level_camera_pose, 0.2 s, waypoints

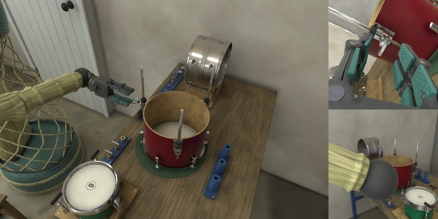R -146 617 698, 90 10 -42, -18 97 -15, 44. Base. Camera 1556, 1 70 71, 100 -2 0
R464654424590510458482597485044 B500500500

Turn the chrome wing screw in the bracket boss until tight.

R462653425590530468458580457044
